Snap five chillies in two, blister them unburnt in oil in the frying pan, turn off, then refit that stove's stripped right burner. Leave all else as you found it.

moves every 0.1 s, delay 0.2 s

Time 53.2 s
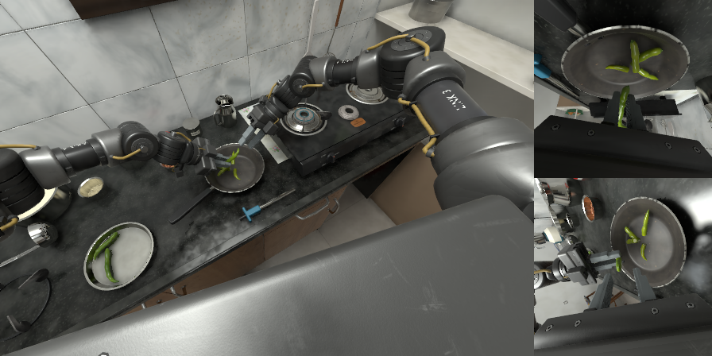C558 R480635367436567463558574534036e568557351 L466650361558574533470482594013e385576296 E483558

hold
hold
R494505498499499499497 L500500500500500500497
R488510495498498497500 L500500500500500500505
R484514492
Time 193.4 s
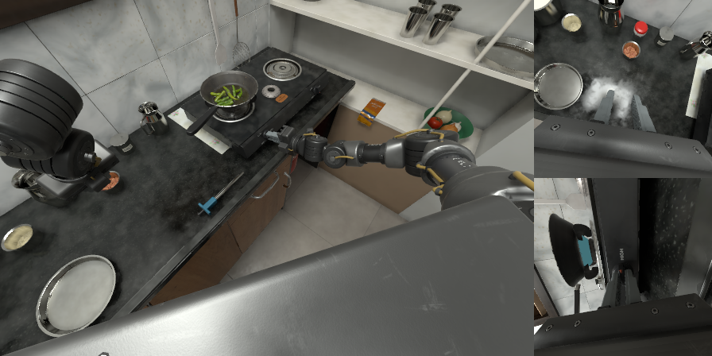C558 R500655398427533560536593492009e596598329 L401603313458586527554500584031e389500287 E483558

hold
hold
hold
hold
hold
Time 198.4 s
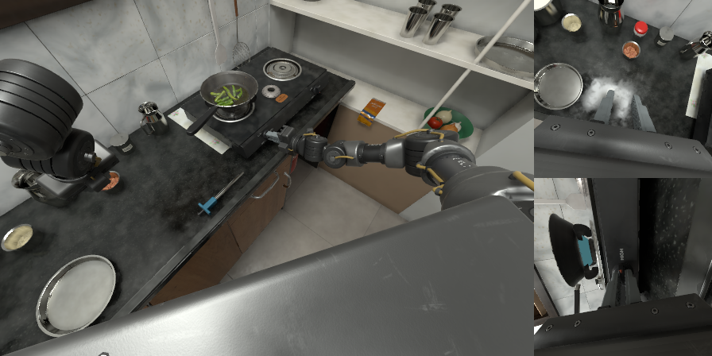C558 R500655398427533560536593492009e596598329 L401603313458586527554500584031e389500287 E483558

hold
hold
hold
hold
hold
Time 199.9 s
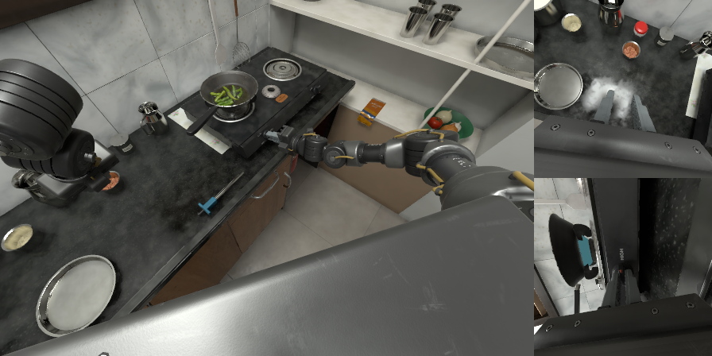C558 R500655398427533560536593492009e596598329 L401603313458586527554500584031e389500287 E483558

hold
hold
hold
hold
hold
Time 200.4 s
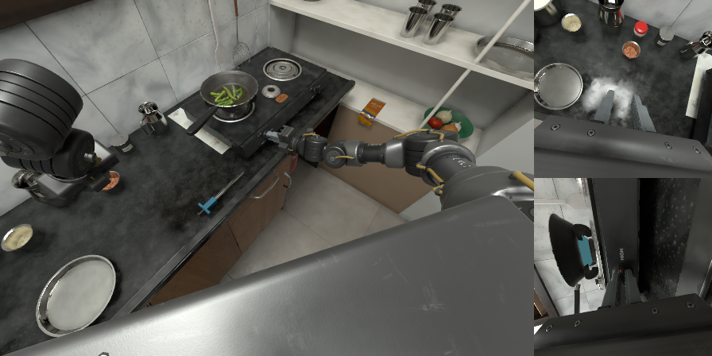C558 R500655398427533560536593492009e596598329 L401603313458586527554500584031e389500287 E483558

hold
hold
hold
hold
hold
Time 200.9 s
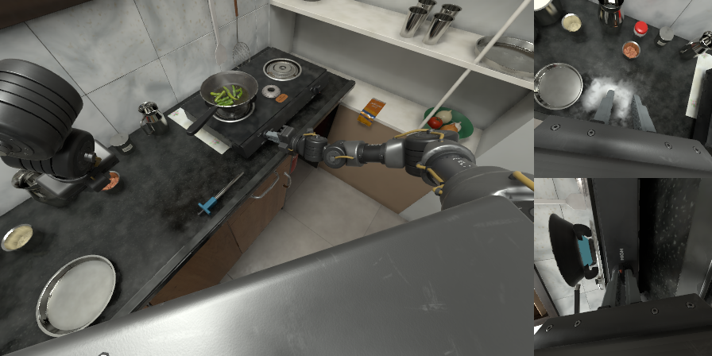C558 R500655398427533560536593492009e596598329 L401603313458586527554500584031e389500287 E483558

hold
hold
hold
hold
hold
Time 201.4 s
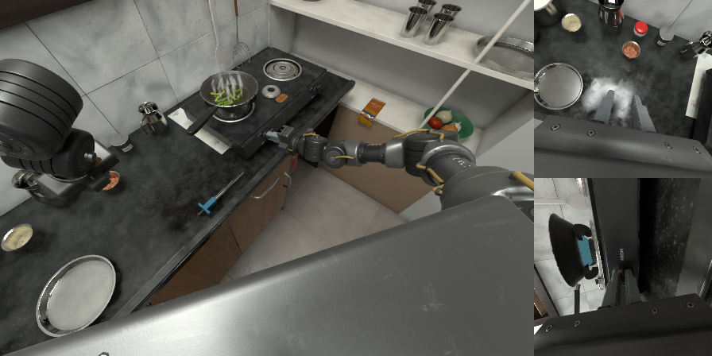C558 R500655398427533560536593492009e596598329 L401603313458586527554500584031e389500287 E483558

hold
hold
hold
hold
hold
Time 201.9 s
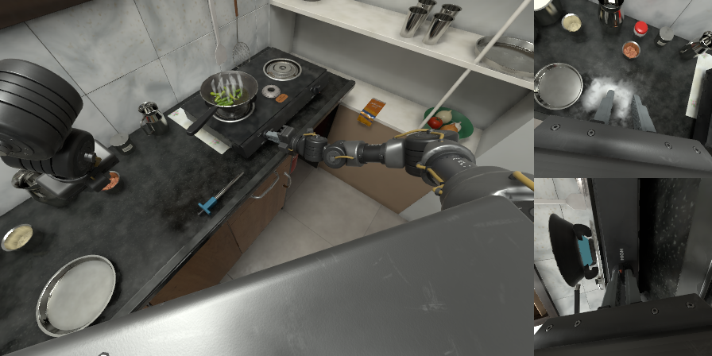C558 R500655398427533560536593492009e596598329 L401603313458586527554500584031e389500287 E483558

hold
hold
hold
hold
hold
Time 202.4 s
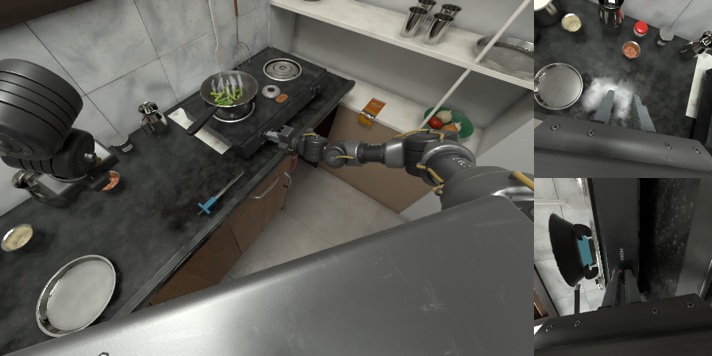C558 R500655398427533560536593492009e596598329 L401603313458586527554500584031e389500287 E483558

hold
hold
hold
hold
hold
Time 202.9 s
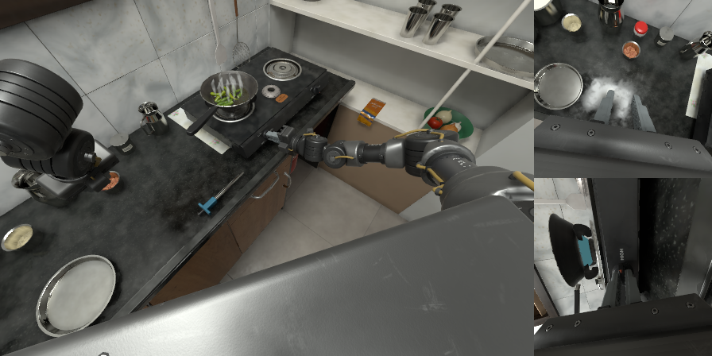C558 R500655398427533560536593492009e596598329 L401603313458586527554500584031e389500287 E483558

hold
hold
hold
hold
hold
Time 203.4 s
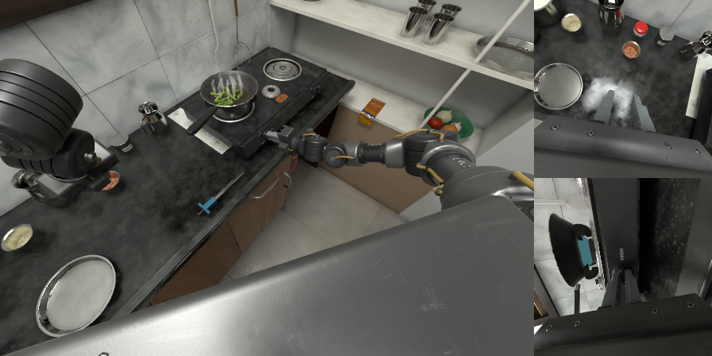C558 R500655398427533560536593492009e596598329 L401603313458586527554500584031e389500287 E483558

hold
hold
hold
hold
hold
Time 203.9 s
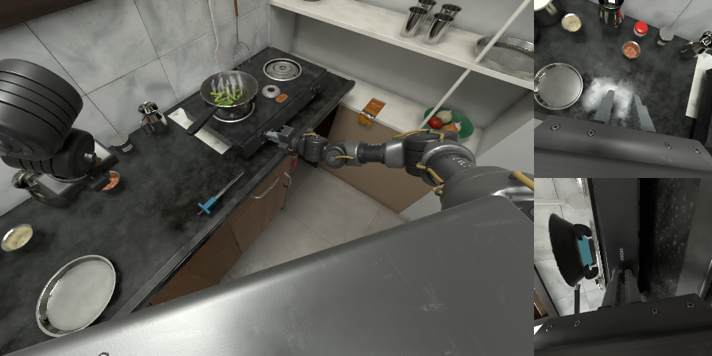C558 R500655398427533560536593492009e596598329 L401603313458586527554500584031e389500287 E483558

hold
hold
hold
hold
hold
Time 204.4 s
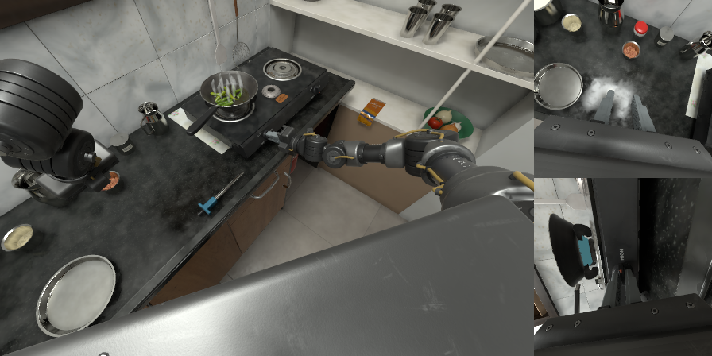C558 R500655398427533560536593492009e596598329 L401603313458586527554500584031e389500287 E483558

hold
hold
hold
hold
hold
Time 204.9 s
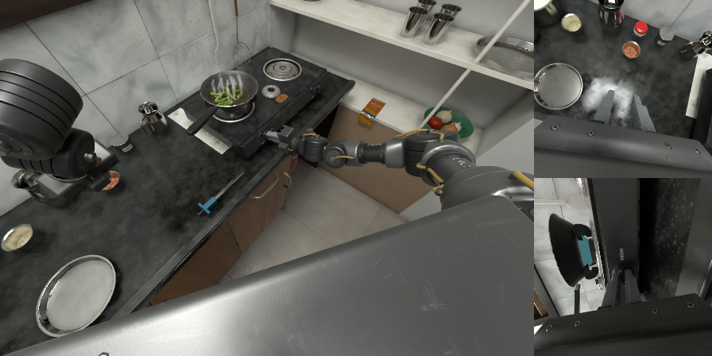C558 R500655398427533560536593492009e596598329 L401603313458586527554500584031e389500287 E483558

hold
hold
hold
hold
hold
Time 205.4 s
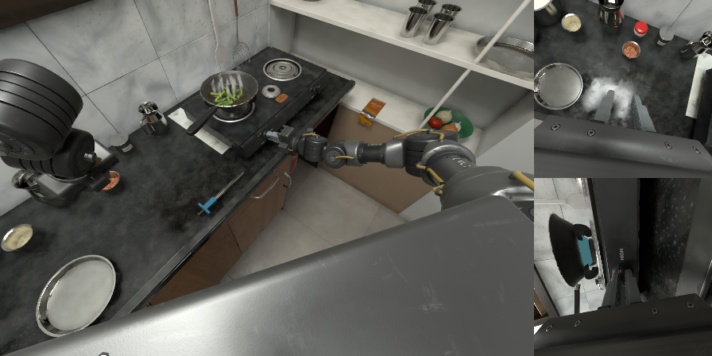C558 R500655398427533560536593492009e596598329 L401603313458586527554500584031e389500287 E483558

hold
hold
hold
hold
hold
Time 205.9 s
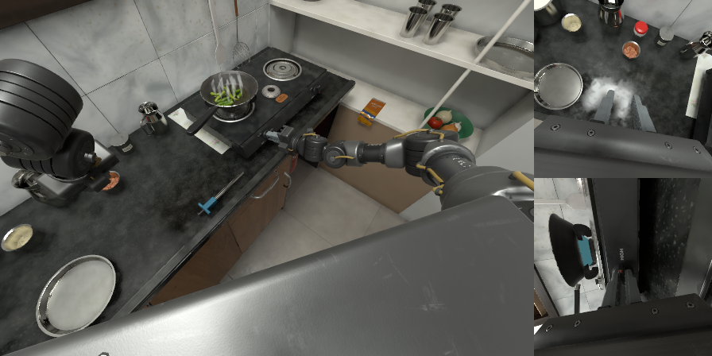C558 R500655398427533560536593492009e596598329 L401603313458586527554500584031e389500287 E483558

hold
hold
hold
hold
hold
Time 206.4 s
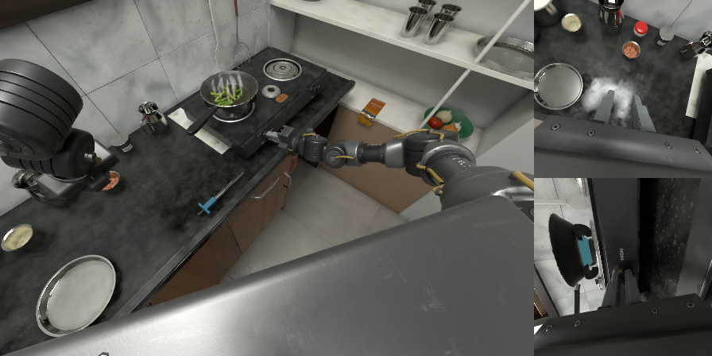C558 R500655398427533560536593492009e596598329 L401603313458586527554500584031e389500287 E483558

hold
hold
hold
hold
hold
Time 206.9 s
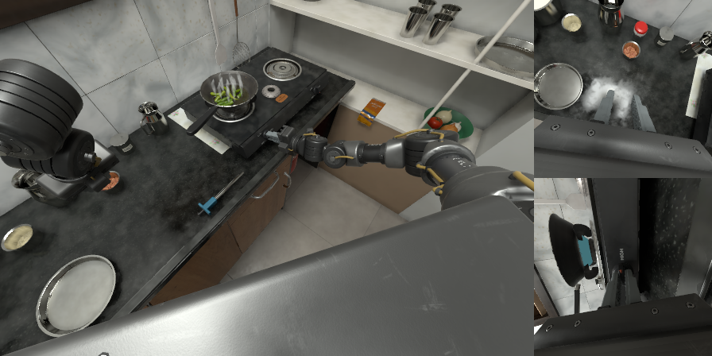C558 R500655398427533560536593492009e596598329 L401603313458586527554500584031e389500287 E483558

hold
hold
hold
hold
hold
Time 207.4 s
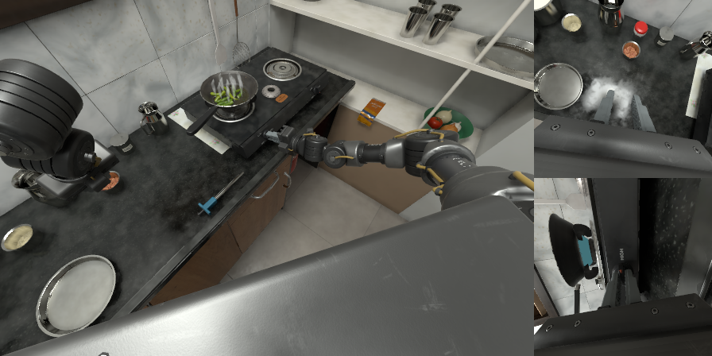C558 R500655398427533560536593492009e596598329 L401603313458586527554500584031e389500287 E483558

hold
hold
hold
hold
hold
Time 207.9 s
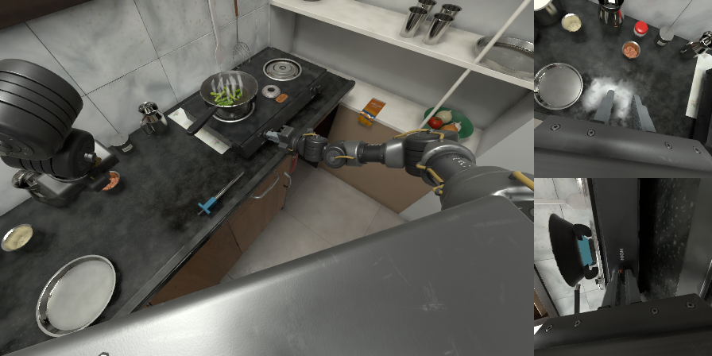C558 R500655398427533560536593492009e596598329 L401603313458586527554500584031e389500287 E483558

hold
hold
hold
hold
hold
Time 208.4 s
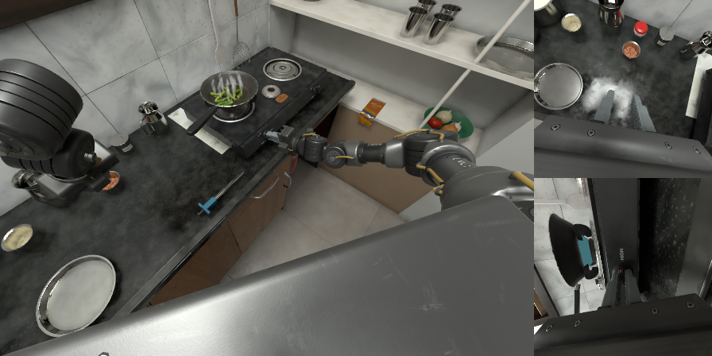C558 R500655398427533560536593492009e596598329 L401603313458586527554500584031e389500287 E483558

hold
hold
hold
hold
hold
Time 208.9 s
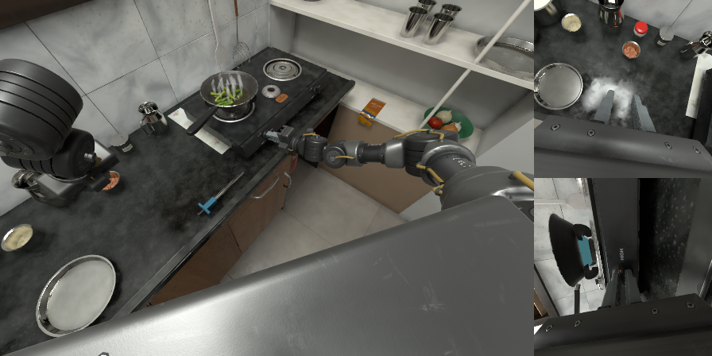C558 R500655398427533560536593492009e596598329 L401603313458586527554500584031e389500287 E483558

hold
hold
hold
hold
hold
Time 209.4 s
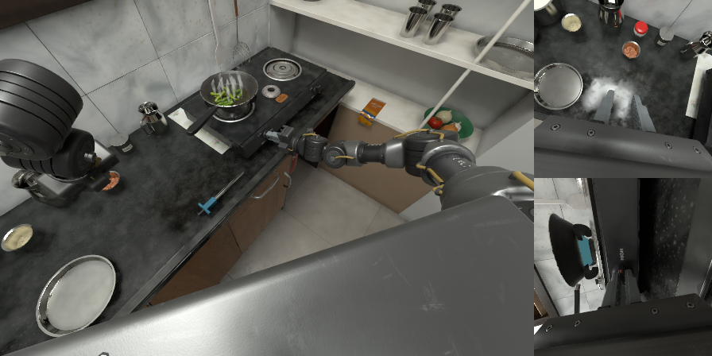C558 R500655398427533560536593492009e596598329 L401603313458586527554500584031e389500287 E483558

hold
hold
hold
hold
hold
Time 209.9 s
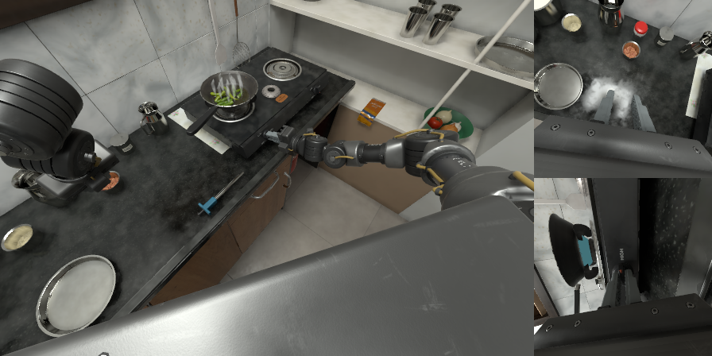C558 R500655398427533560536593492009e596598329 L401603313458586527554500584031e389500287 E483558

hold
hold
hold
hold
hold
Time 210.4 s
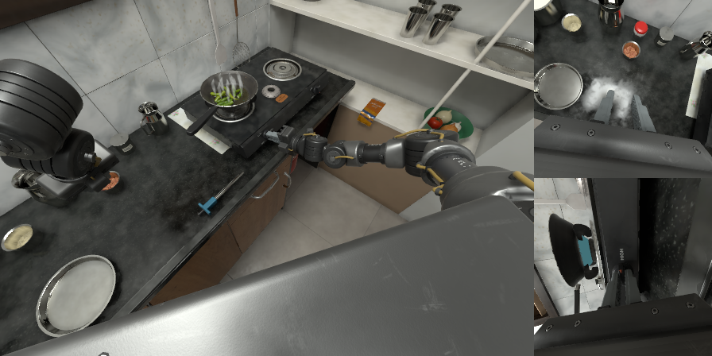C558 R500655398427533560536593492009e596598329 L401603313458586527554500584031e389500287 E483558

hold
hold
hold
hold
hold
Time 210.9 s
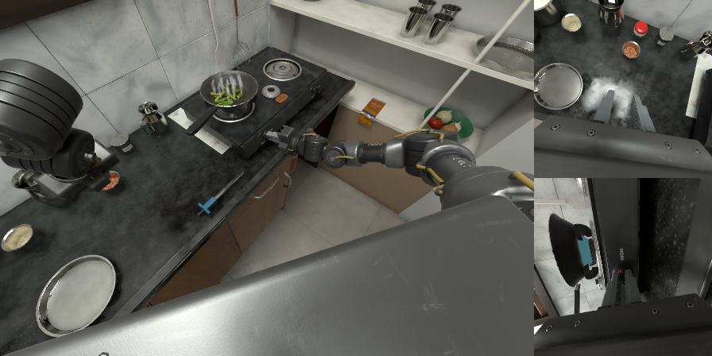C558 R500655398427533560536593492009e596598329 L401603313458586527554500584031e389500287 E483558

hold
hold
hold
hold
hold
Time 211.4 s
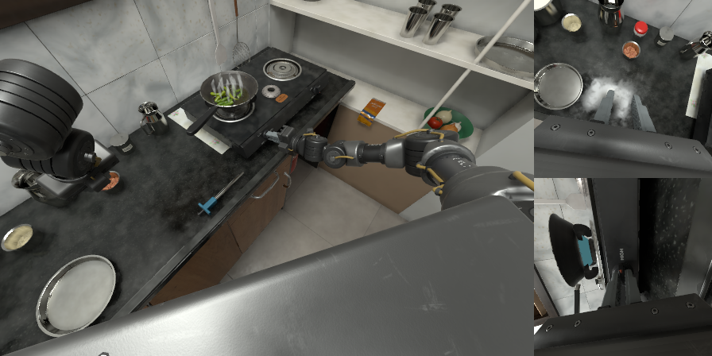C558 R500655398427533560536593492009e596598329 L401603313458586527554500584031e389500287 E483558

hold
hold
hold
hold
hold
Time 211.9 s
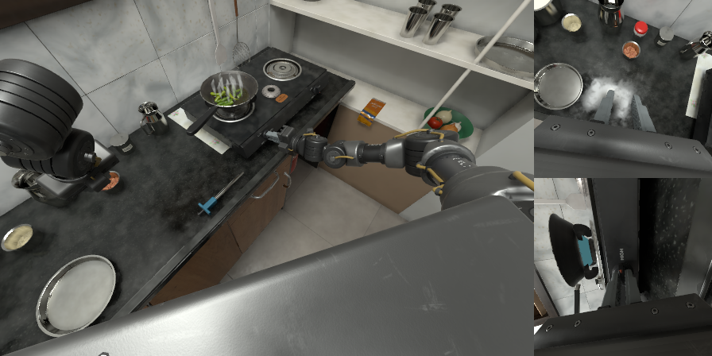C558 R500655398427533560536593492009e596598329 L401603313458586527554500584031e389500287 E483558

hold
hold
hold
hold
hold
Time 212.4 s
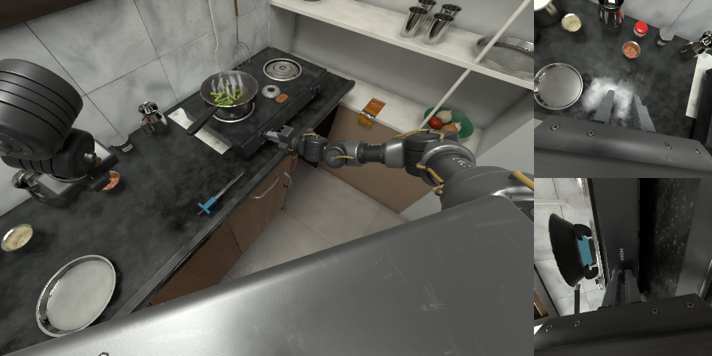C558 R500655398427533560536593492009e596598329 L401603313458586527554500584031e389500287 E483558

hold
hold
hold
hold
hold
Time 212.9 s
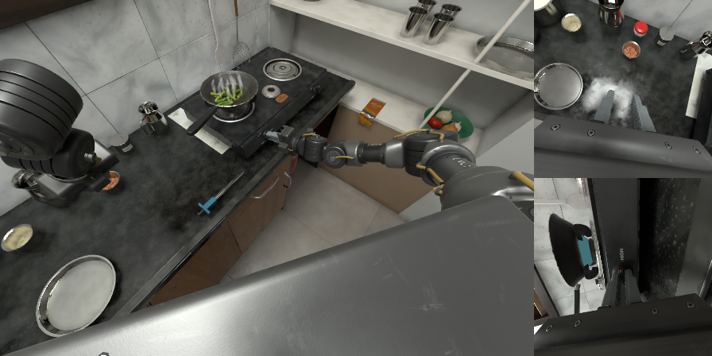C558 R500655398427533560536593492009e596598329 L401603313458586527554500584031e389500287 E483558

hold
hold
hold
hold
hold
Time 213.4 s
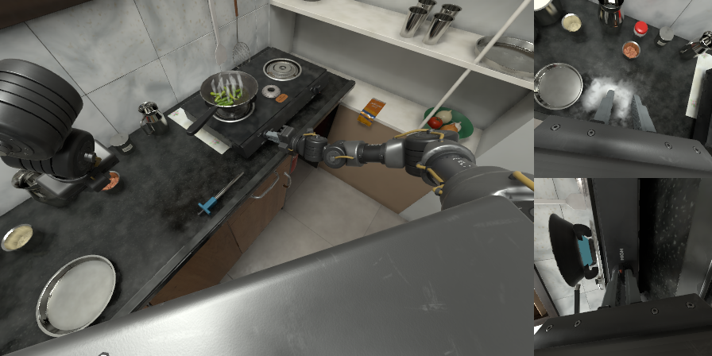C558 R500655398427533560536593492009e596598329 L401603313458586527554500584031e389500287 E483558

hold
hold
hold
hold
hold
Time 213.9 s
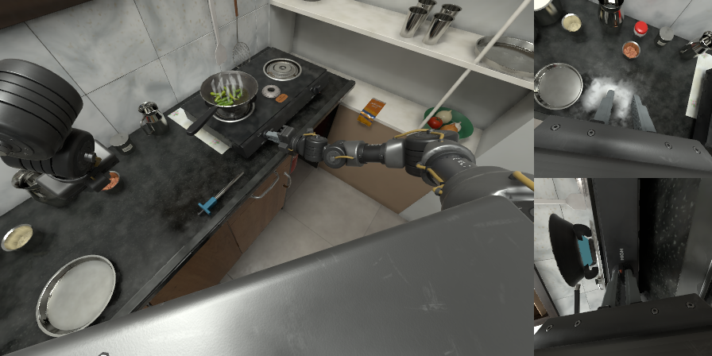C558 R500655398427533560536593492009e596598329 L401603313458586527554500584031e389500287 E483558

hold
hold
hold
hold
hold
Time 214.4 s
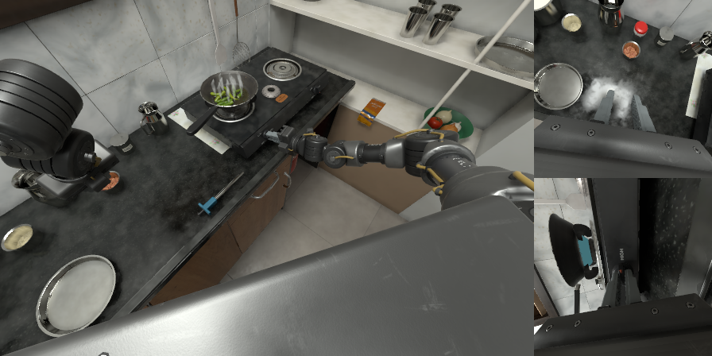C558 R500655398427533560536593492009e596598329 L401603313458586527554500584031e389500287 E483558

hold
hold
hold
hold
hold
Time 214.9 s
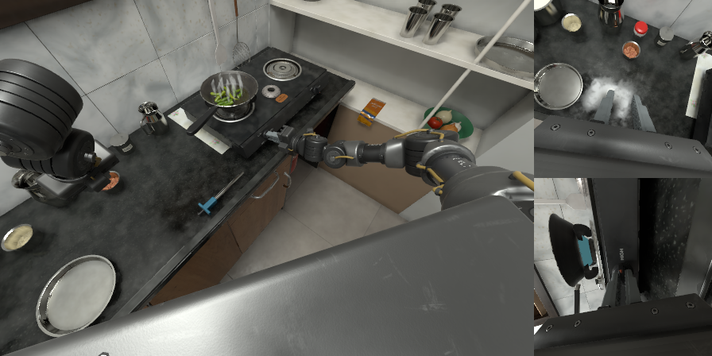C558 R500655398427533560536593492009e596598329 L401603313458586527554500584031e389500287 E483558

hold
hold
hold
hold
hold
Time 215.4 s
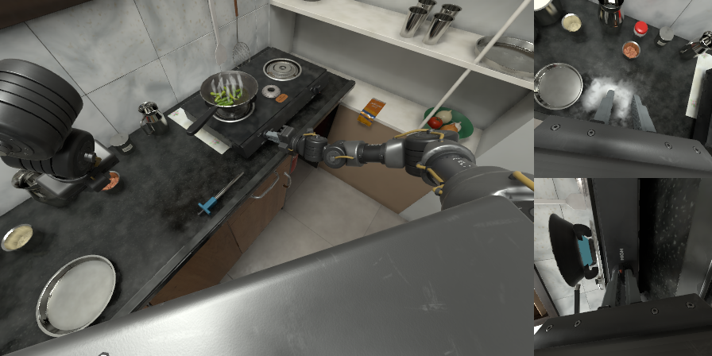C558 R500655398427533560536593492009e596598329 L401603313458586527554500584031e389500287 E483558

hold
hold
hold
hold
hold
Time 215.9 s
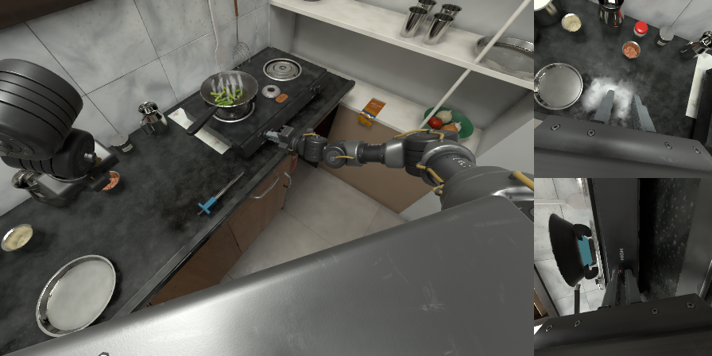C558 R500655398427533560536593492009e596598329 L401603313458586527554500584031e389500287 E483558

hold
hold
hold
hold
hold
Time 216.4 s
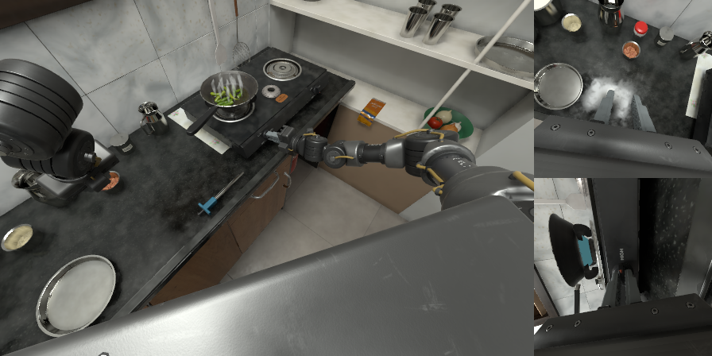C558 R500655398427533560536593492009e596598329 L401603313458586527554500584031e389500287 E483558

hold
hold
hold
hold
hold
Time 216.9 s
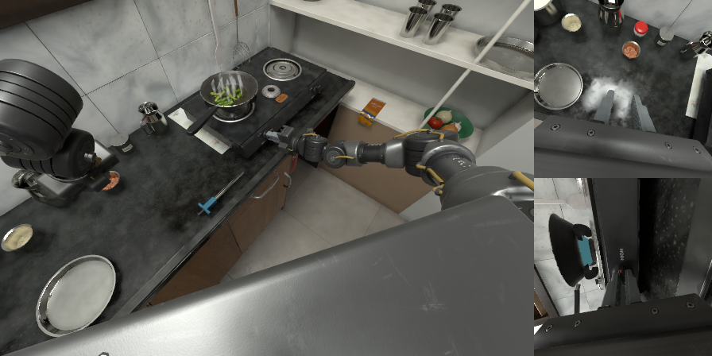C558 R500655398427533560536593492009e596598329 L401603313458586527554500584031e389500287 E483558

hold
hold
hold
hold
hold
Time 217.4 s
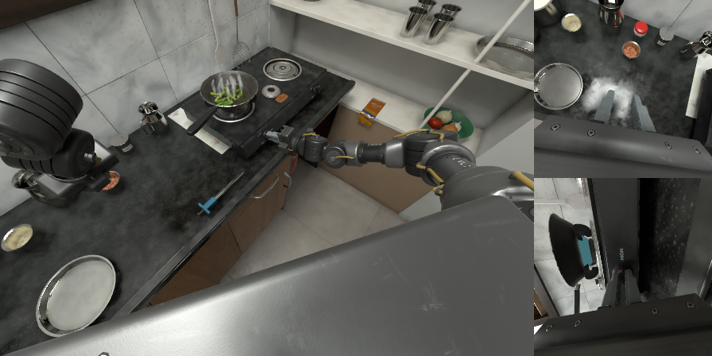C558 R500655398427533560536593492009e596598329 L401603313458586527554500584031e389500287 E483558

hold
hold
hold
hold
hold
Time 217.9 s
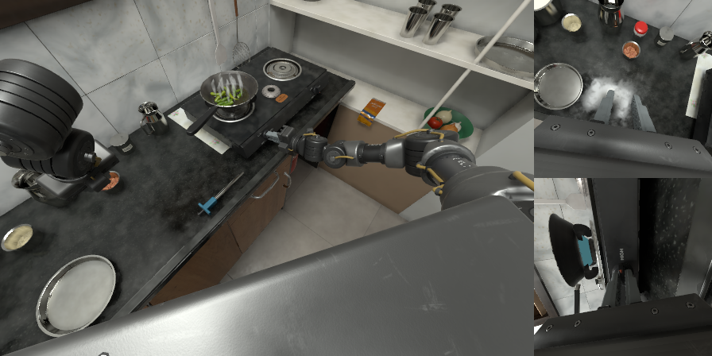C558 R500655398427533560536593492009e596598329 L401603313458586527554500584031e389500287 E483558

hold
hold
hold
hold
hold
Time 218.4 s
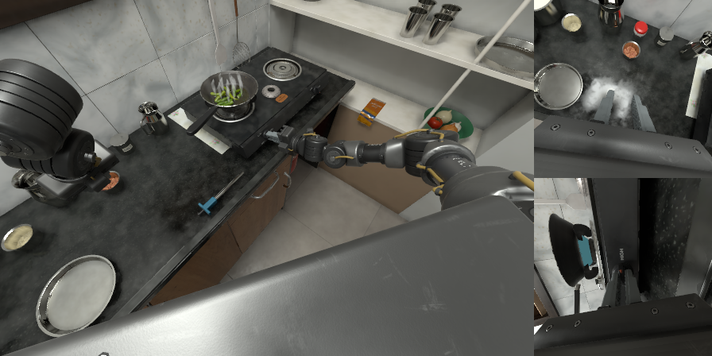C558 R500655398427533560536593492009e596598329 L401603313458586527554500584031e389500287 E483558

hold
hold
hold
hold
hold
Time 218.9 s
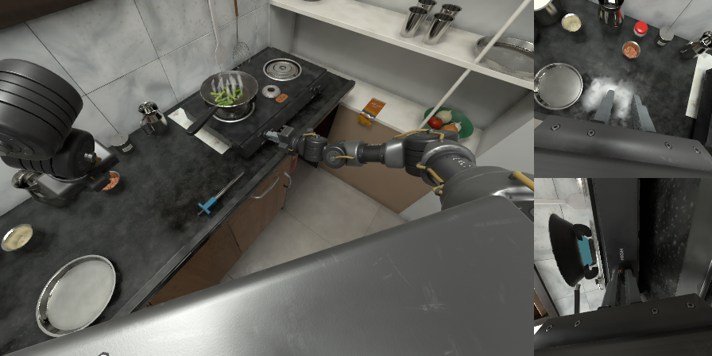C558 R500655398427533560536593492009e596598329 L401603313458586527554500584031e389500287 E483558

hold
hold
hold
hold
hold
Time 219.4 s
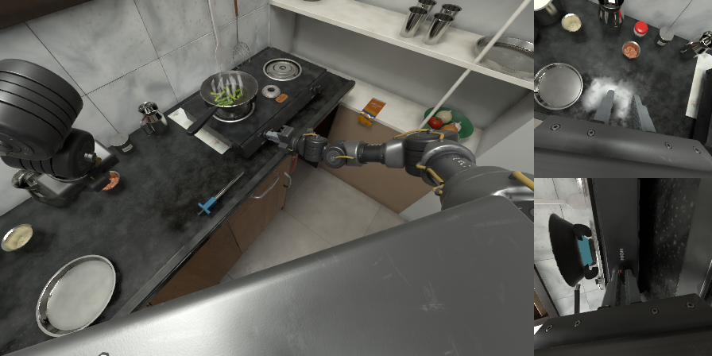C558 R500655398427533560536593492009e596598329 L401603313458586527554500584031e389500287 E483558

hold
hold
hold
hold
hold
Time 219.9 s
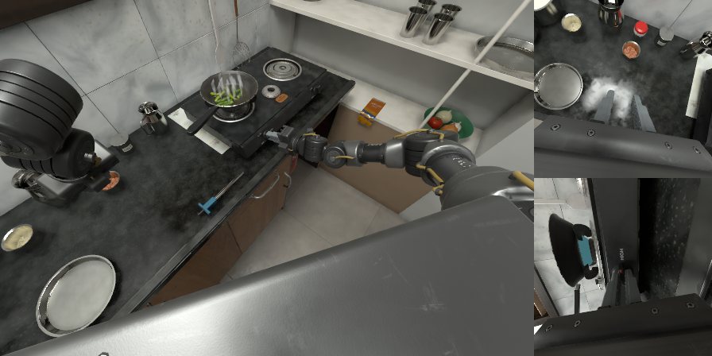C558 R500655398427533560536593492009e596598329 L401603313458586527554500584031e389500287 E483558

hold
hold
hold
hold
hold
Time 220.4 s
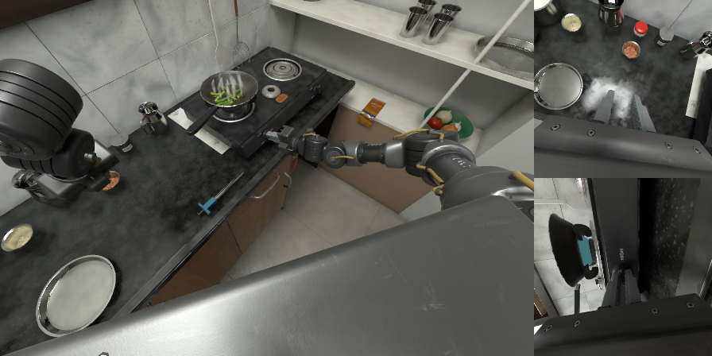C558 R500655398427533560536593492009e596598329 L401603313458586527554500584031e389500287 E483558

hold
hold
hold
hold
hold
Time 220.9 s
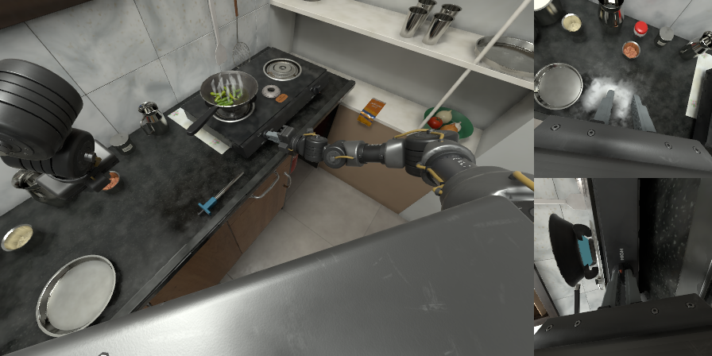C558 R500655398427533560536593492009e596598329 L401603313458586527554500584031e389500287 E483558

hold
hold
hold
hold
hold
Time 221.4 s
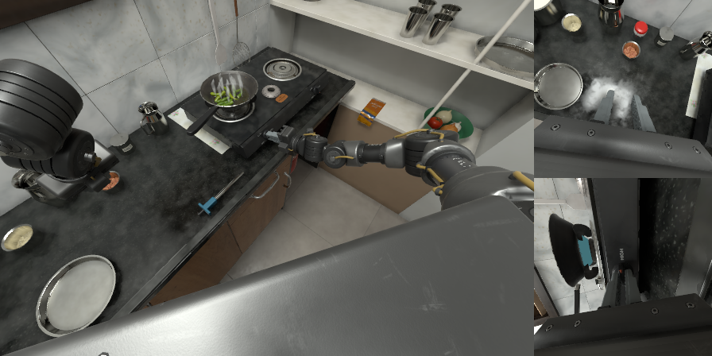C558 R500655398427533560536593492009e596598329 L401603313458586527554500584031e389500287 E483558

hold
hold
hold
hold
hold
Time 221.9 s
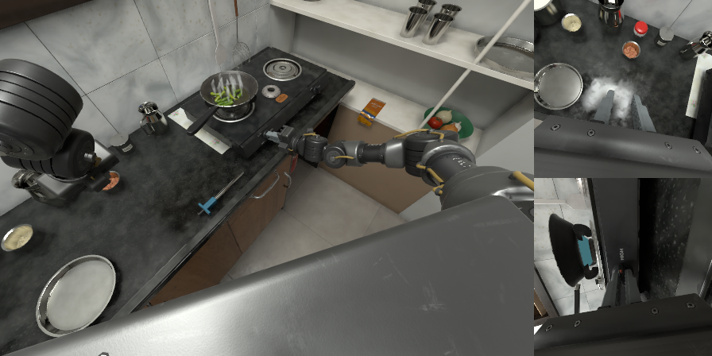C558 R500655398427533560536593492009e596598329 L401603313458586527554500584031e389500287 E483558

hold
hold
hold
hold
hold
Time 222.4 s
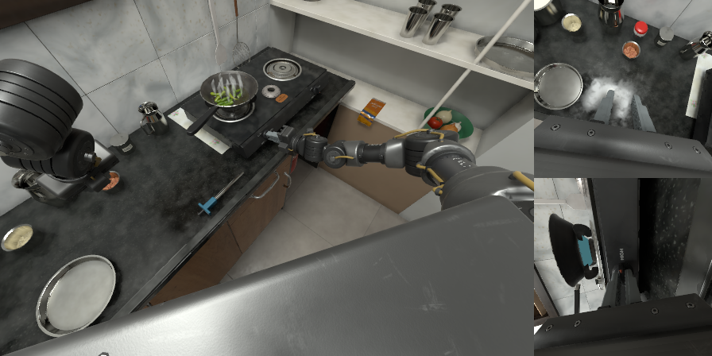C558 R500655398427533560536593492009e596598329 L401603313458586527554500584031e389500287 E483558

hold
hold
hold
hold
hold
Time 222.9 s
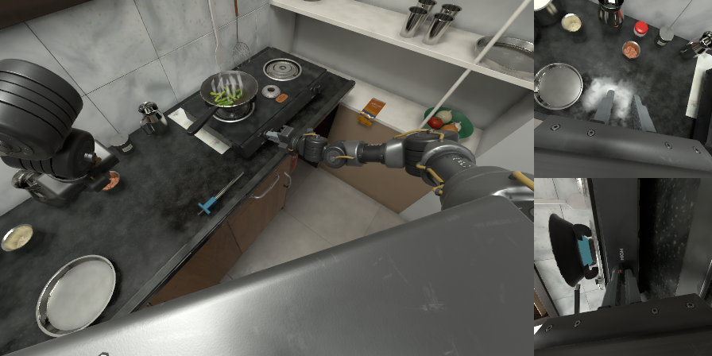C558 R500655398427533560536593492009e596598329 L401603313458586527554500584031e389500287 E483558

hold
hold
hold
hold
hold
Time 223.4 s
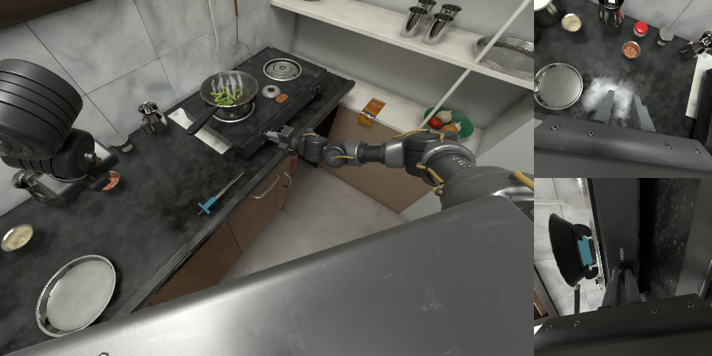C558 R500655398427533560536593492009e596598329 L401603313458586527554500584031e389500287 E483558

hold
hold
hold
hold
hold
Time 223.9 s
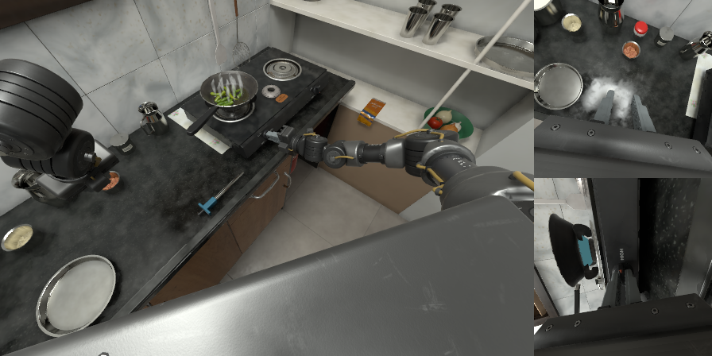C558 R500655398427533560536593492009e596598329 L401603313458586527554500584031e389500287 E483558

hold
hold
hold
hold
hold
